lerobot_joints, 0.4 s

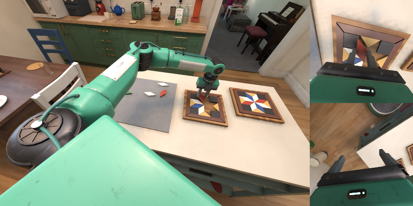R joints -7 118 12 112 118 -84 25, 458 -461 309, 0 0 -100, 0 100 0, 110. L joints 88 22 -100 71 92 -79 -104, 704 121 61, 0 0 -100, 45 -89 0, 33. Torso joints 648. Base. Head 38 49. Camera 117 45 585, 51 40 -76, 61 -79 0
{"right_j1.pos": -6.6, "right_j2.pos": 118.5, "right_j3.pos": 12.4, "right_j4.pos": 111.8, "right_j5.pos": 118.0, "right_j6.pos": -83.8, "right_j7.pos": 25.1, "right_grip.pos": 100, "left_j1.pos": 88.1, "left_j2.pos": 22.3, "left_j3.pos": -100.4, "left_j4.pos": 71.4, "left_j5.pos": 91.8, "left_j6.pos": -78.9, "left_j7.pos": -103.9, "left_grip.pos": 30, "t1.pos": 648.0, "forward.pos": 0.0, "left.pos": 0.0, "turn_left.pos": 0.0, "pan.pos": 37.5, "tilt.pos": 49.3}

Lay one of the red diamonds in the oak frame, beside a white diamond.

{"right_j1.pos": -6.6, "right_j2.pos": 118.5, "right_j3.pos": 12.4, "right_j4.pos": 111.8, "right_j5.pos": 118.1, "right_j6.pos": -83.9, "right_j7.pos": 25.1, "right_grip.pos": 100, "left_j1.pos": 87.3, "left_j2.pos": 21.5, "left_j3.pos": -100.4, "left_j4.pos": 70.5, "left_j5.pos": 91.3, "left_j6.pos": -78.1, "left_j7.pos": -105.7, "left_grip.pos": 0, "t1.pos": 647.5, "forward.pos": 0.0, "left.pos": -0.1, "turn_left.pos": 0.0, "pan.pos": 37.5, "tilt.pos": 49.3}
